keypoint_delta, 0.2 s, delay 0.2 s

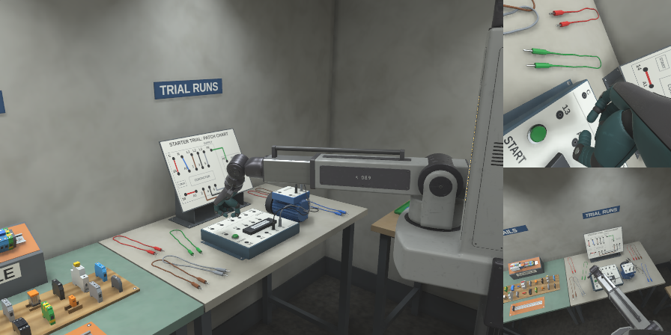R -82 561 1386, 33 93 17, -86 22 47, 1, tips 17 34 104, 19 62 104, 6 36 87, -9 31 79, -18 32 71. Base. Camera 667, 0 26 97, 100 1 0

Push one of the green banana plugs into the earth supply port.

R461511505467514477452513457t500499500i500500500m500500500r500500499l500500500 B500500500
